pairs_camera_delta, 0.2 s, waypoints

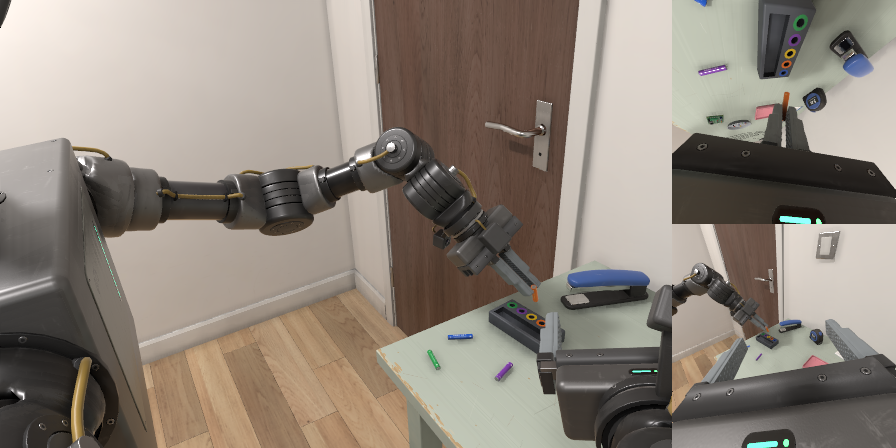R 250 86 447, 37 -33 87, 89 -14 -43, 110. L 298 94 816, 70 71 -1, 70 -68 22, 7. Camera 1402, -11 -88 -46

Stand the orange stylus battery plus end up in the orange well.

R: position x=+0 y=+0 z=+0 | L: position x=+10 y=+0 z=+9 rotation rx=-13.8 ry=-9.9 rz=+1.3 grip=-7
